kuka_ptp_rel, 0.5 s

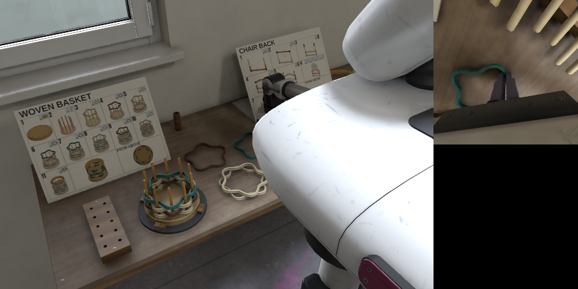R joints 54 88 -98 59 -88 82 -133, 834 -283 17, -1 -1 -100, -68 -73 2, 5. Torso joints 609. Base. Camera -59 389 813, 72 -36 -59, -47 -88 -5

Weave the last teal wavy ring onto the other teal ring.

PTP_REL {A1 0.83, A2 6.51, A3 3.54, A4 1.84, A5 3.84, A6 6.28, A7 1.54}
GRIP(0.0)
